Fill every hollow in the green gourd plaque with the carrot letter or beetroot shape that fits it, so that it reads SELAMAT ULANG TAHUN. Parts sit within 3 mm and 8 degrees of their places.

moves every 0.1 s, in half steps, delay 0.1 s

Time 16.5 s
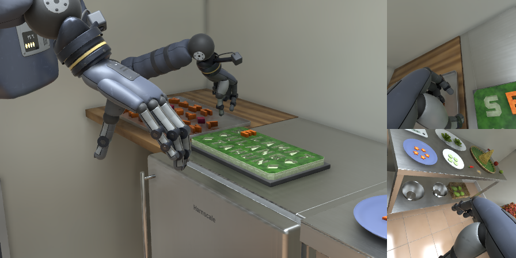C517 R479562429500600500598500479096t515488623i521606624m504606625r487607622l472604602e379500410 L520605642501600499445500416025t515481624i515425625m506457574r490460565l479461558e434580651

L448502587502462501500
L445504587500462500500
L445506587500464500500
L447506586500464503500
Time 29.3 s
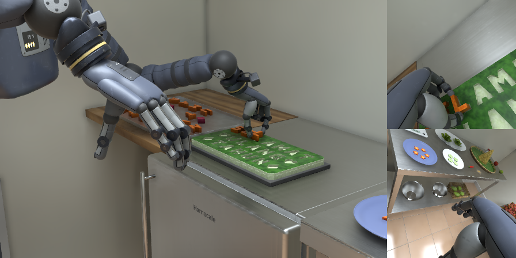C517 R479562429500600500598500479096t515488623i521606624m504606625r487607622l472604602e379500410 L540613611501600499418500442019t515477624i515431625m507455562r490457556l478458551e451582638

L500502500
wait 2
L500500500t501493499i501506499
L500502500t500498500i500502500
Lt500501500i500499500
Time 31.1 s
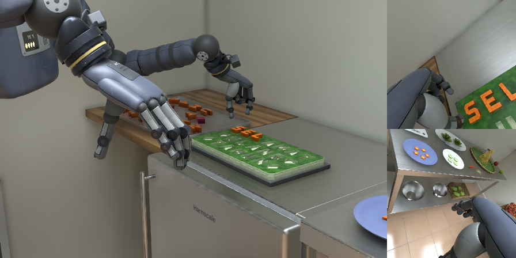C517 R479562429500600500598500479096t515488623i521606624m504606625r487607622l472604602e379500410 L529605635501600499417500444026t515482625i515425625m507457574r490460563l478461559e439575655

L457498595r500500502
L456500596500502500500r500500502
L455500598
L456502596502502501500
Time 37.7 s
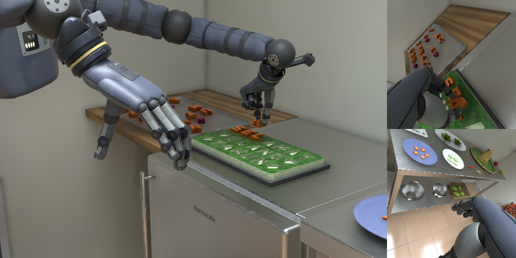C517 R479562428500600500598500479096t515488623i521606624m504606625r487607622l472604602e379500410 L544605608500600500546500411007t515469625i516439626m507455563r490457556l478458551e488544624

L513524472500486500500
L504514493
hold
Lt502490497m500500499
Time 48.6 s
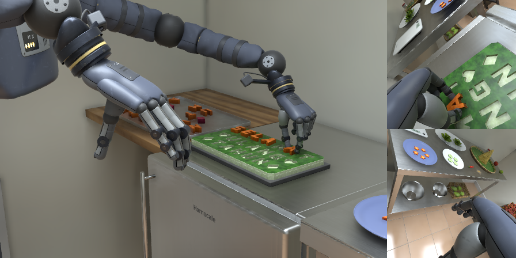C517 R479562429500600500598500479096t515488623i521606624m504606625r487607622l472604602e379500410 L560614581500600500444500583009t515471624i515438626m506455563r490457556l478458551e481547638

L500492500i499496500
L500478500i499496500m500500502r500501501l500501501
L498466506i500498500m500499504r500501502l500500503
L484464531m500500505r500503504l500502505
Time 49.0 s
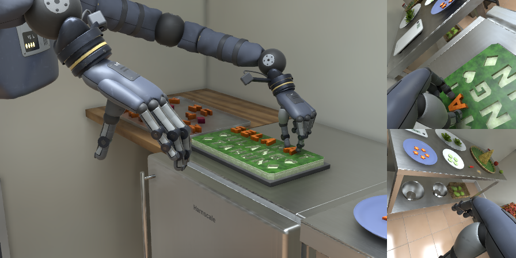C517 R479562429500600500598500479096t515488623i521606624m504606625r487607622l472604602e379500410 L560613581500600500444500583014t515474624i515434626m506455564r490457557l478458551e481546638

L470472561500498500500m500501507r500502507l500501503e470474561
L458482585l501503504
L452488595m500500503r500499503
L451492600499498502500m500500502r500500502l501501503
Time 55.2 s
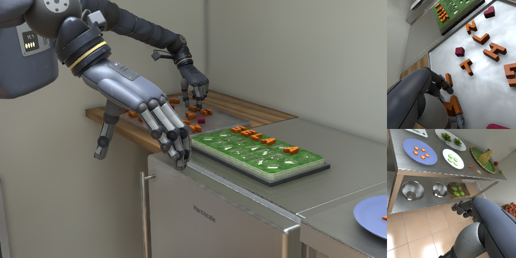C517 R479562429500600500598500479096t515488623i521606624m504606625r487607622l472604602e379500410 L496619704500600500438500578028t515483624i515423626m507456574r491460566l479461559e431540677

Le492528494
Le495526493
Le496526492
Le499530489
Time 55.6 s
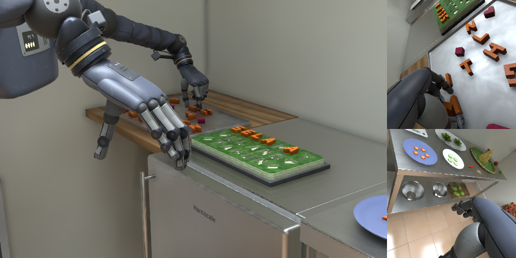C517 R479562429500600500598500479096t515488623i521606624m504606625r487607622l472604602e379500410 L496619704500600500438500578028t515483624i515423626m507456574r491460566l479461559e429546676

Le500532487
Le503530487
Lt500498500i500502500e506528487
L500500500t500494500i500506500
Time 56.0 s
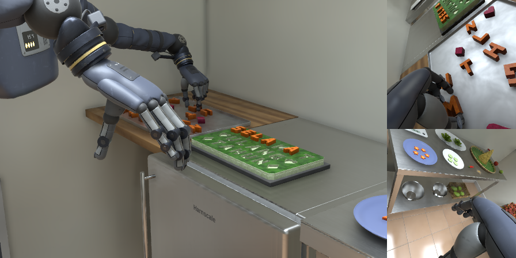C517 R479562429500600500598500479096t515488623i521606624m504606625r487607622l472604602e379500410 L496619704500600500438500578028t515483624i515423626m507456574r491460566l479461559e429553673

L499502502e505514494
Lt500495500i500507500e505510494
Lt500496500i500507500
Lt500499499i500503499
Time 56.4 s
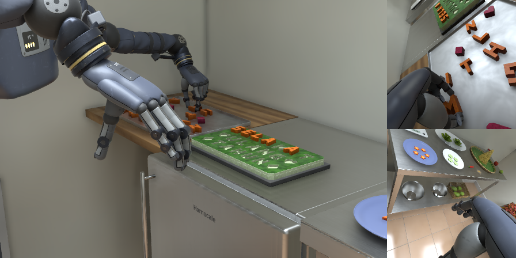C517 R479562429500600500598500479096t515488623i521606624m504606625r487607622l472604602e379500410 L496619704500600500438500578020t515478625i515429626m507456574r491460566l479461559e430556671

Lt501494499i501507498m500500499r500499499l500499499
L500492500t501489498i502510497m500500497r500500497l500500497
L500478500t501487497i502511497l501500497
L505466491500492500500m500500497r500500497l501500497
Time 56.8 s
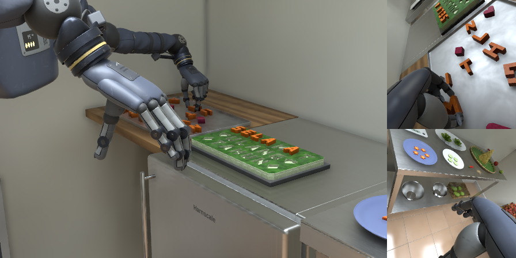C517 R479562429500600500598500479096t515488623i521606624m504606625r487607622l472604602e379500410 L496619704500600500438500578019t515478624i515431625m507456573r491460565l479461558e430556671

L512462476500478500500i501511498m500500497r500500497l501499497
L523462451500468500500m500500497
L536462426500466500500t501489498m500500497r499500497l500500498
L544466409500466500500i501512497m500500497r499500497l500500498
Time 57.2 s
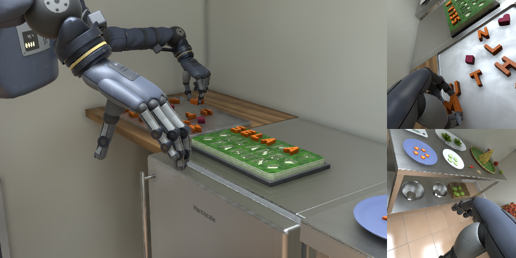C517 R479562429500600500598500479096t515488623i521606624m504606625r487607622l472604602e379500410 L499611699500600500427500569018t515476624i515430626m507456569r491460561l479460555e421557672

L550472403500466500500
L549478400498466499500m500500497r500499498l500499498
L548482402498466499500
L548486402497466500500t501488498m500500497e508502499
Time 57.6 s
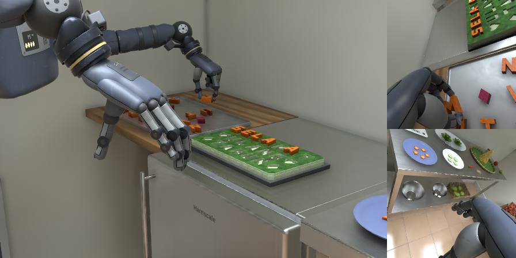C517 R479562428500600500598500479096t515488623i521606624m504606625r487607622l472604602e379500410 L510605678500600501412499548018t515477624i515431625m507456566r490460558l479460552e415561671

L548488402497466500500m500499498r500499499l500499499
L548490402498466499500
L551490402498466499500
L551492402500466500500r500499499
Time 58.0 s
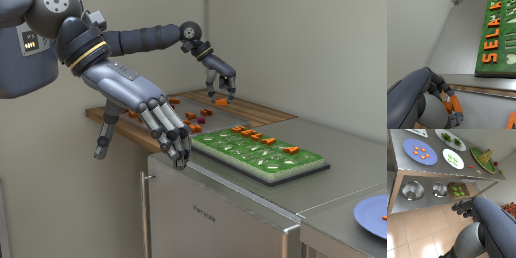C517 R479562429500600500598500479096t515488623i521606624m504606625r487607622l472604602e379500410 L520602657499600500403499525019t515477624i515431625m507455563r490459557l478459551e419562670

L548496402500466500500e564530467
L548498402498466499500e568546450
L548498402498466499500
L550498403500466500500
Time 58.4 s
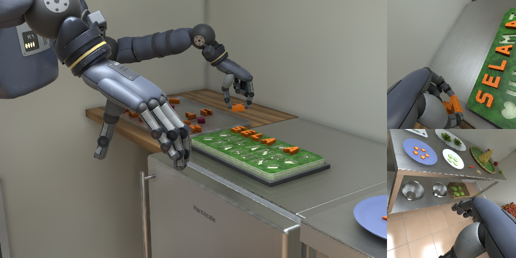C517 R479562429500600500598500479096t515488623i521606624m504606625r487607622l472604602e379500410 L531601636499600500400499500019t515477624i515431625m507455563r490458556l478459551e433567664

L550500403500466500500
L550504403500466500500
L548506402500466500500
L548510402500466500500
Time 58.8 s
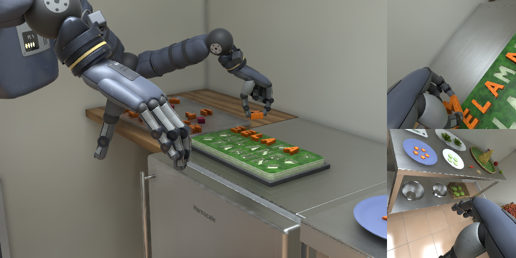C517 R479562429500600500598500479096t515488623i521606624m504606625r487607622l472604602e379500410 L542601615499600499403499475019t515477624i515431625m507455563r490458556l478459551e451576646

L548514402501468498500
L542522412501470498500
L535528427501470498500
L523528454500478500500
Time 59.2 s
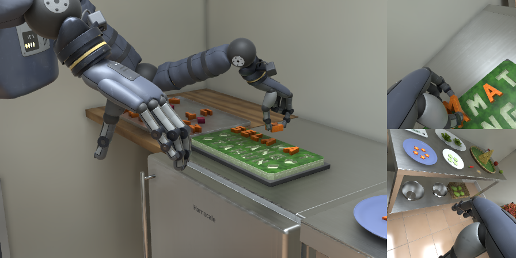C517 R479562428500600500598500479096t515488623i521606624m504606625r487607622l472604602e379500410 L553605595499600499412499452019t515477624i515431625m507455563r490458556l478459551e465579623

L509520479
L503512497
hold
L499502502
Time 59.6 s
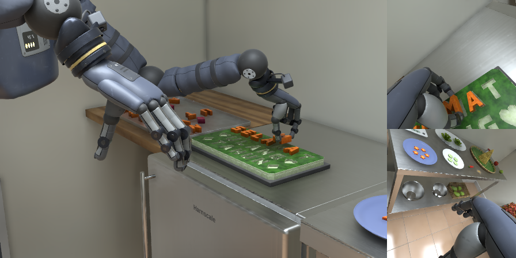C517 R479562428500600500598500479096t515488623i521606624m504606625r487607622l472604602e379500410 L556609588499600500417499444019t515477624i515431625m507455563r490458556l478459551e468579615

hold
hold
L499506502
L497518503
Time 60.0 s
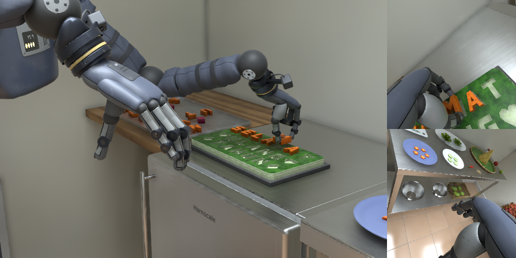C517 R479562428500600500598500479096t515488623i521606624m504606625r487607622l472604602e379500410 L556609588500600499417499444019t515477624i515431625m507455563r490458556l478459551e468580615

L499524502500502500500
L498520499
L498510499
L500504500
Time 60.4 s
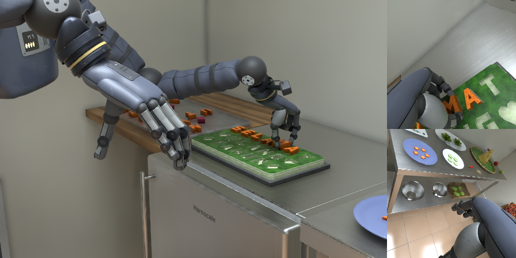C517 R479562429500600500598500479096t515488623i521606624m504606625r487607622l472604602e379500410 L556613589499600499417499444019t515477624i515431625m507455563r490458556l478459551e466581615

hold
hold
hold
hold
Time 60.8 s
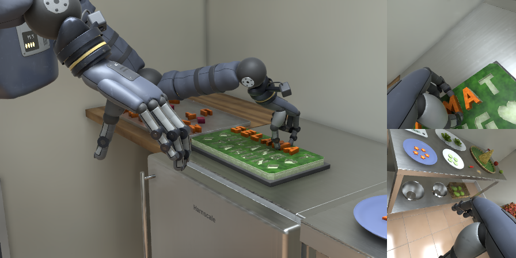C517 R479562429500600500598500479096t515488623i521606624m504606625r487607622l472604602e379500410 L556614589499600499417499444019t515477624i515431625m507455563r490458556l478459551e466581615

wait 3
Lt500491498i501507498r500499500
Lt500498500i500502500r500499500
Lt500501500i500499500r500501500
Lt500502500i500498500r500501500
L500498503t500503500i500497500
L499492502t500503500i500496500
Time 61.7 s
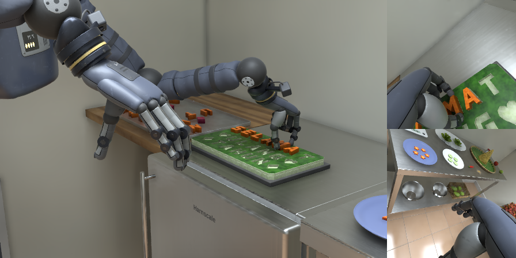C517 R479562428500600500598500479096t515488623i521606624m504606625r487607622l472604602e379500410 L556614589499600499417499444022t515480625i515429625m507455563r490458556l478459551e466581615

L500478500i500497500
L497466503500502500500i500498500m500501504r500501502l500501502
L484466526500516500500i500499500m500500506r500501506l500502505
L469472552500530500500t500499500m500500506l500501504
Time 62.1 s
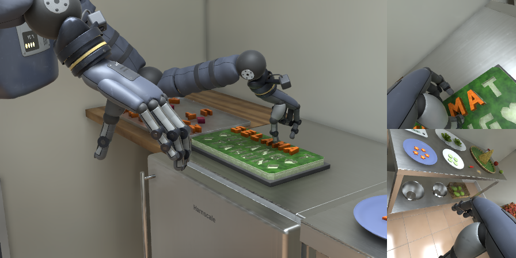C517 R479562428500600500598500479096t515488623i521606624m504606625r487607622l472604602e379500410 L555609589500600499416499446026t515482625i515426625m507456565r491459557l478459552e467580616

L454482574500536500500m499500506
L448488584500538500500m499501505r500500502l500500502e439492611
L447494586500540500500m500501504r500500502
L446494583500538500500m500500502
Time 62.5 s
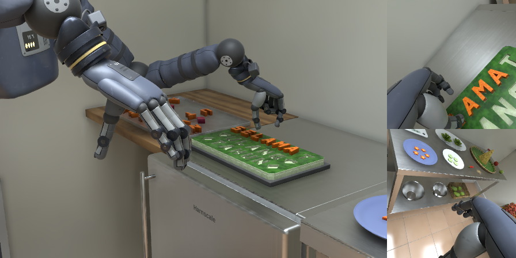C517 R479562429500600500598500479096t515488623i521606624m504606625r487607622l472604602e379500410 L545605605500600500404500471025t515481625i515425625m506456572r491459563l478460556e457580635

L446496583499538502500r500500502l501500502
L447498586499538502500m500500501r500500502
L447500586500538500500
L445502584498538499500l500500501
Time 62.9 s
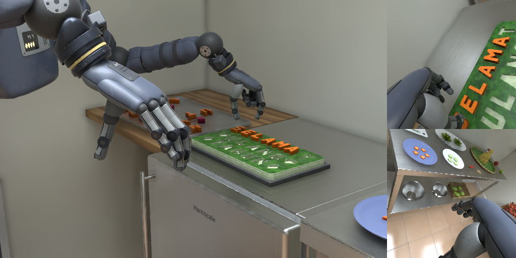C517 R479562428500600500598500479096t515488623i521606624m504606625r487607622l472604602e379500410 L533604623500600500400500500025t515481625i515425625m506457574r491459565l479460558e440572657

L446502583499538502500
L446502583499538502500l500501501
L448504584499538502500e436456536
L448506584500538500500e442480517
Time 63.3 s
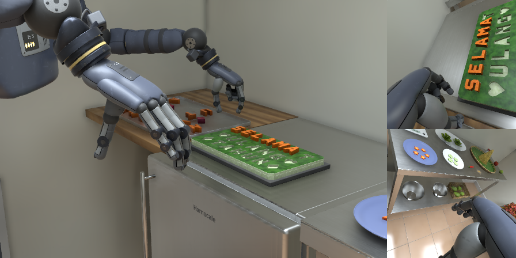C517 R479562429500600500598500479096t515488623i521606624m504606625r487607622l472604602e379500410 L521605641500600500404500528025t515481625i515425625m506457574r491459566l479461559e424558672

L447508586500538500500e450494507
L445508584500538500500e459500502
L446510583502540501500e470506498
L446512583502540501500e483502499
